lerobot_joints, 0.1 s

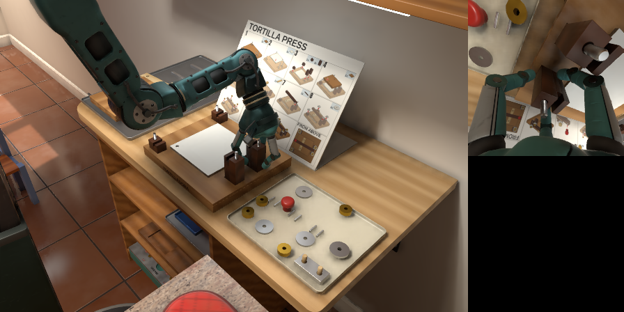R joints -1 15 85 -38 -93 -100, 490 -54 62, -1 4 -100, -11 99 4, 43, tips 0 -29 152, 26 15 152, -26 15 152. Torso joints 839. Base. Camera -37 -720 723, 45 65 -61, 82 -57 -1
{"j1.pos": -0.9, "j2.pos": 14.7, "j3.pos": 84.8, "j4.pos": -37.6, "j5.pos": -93.4, "j6.pos": -99.7, "grip.pos": 29, "thumb_x.pos": 0.0, "thumb_y.pos": -29.2, "thumb_z.pos": 151.6, "index_x.pos": 26.1, "index_y.pos": 15.0, "index_z.pos": 151.8, "middle_x.pos": -26.4, "middle_y.pos": 15.2, "middle_z.pos": 152.2, "t1.pos": 839.0, "forward.pos": 0.0, "left.pos": 0.0, "turn_left.pos": 0.0}

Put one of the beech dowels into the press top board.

{"j1.pos": -0.9, "j2.pos": 14.7, "j3.pos": 84.8, "j4.pos": -37.6, "j5.pos": -93.4, "j6.pos": -99.7, "grip.pos": 32, "thumb_x.pos": 0.0, "thumb_y.pos": -31.8, "thumb_z.pos": 152.5, "index_x.pos": 27.6, "index_y.pos": 16.0, "index_z.pos": 151.8, "middle_x.pos": -27.9, "middle_y.pos": 16.2, "middle_z.pos": 152.1, "t1.pos": 839.0, "forward.pos": -0.1, "left.pos": 0.0, "turn_left.pos": 0.0}
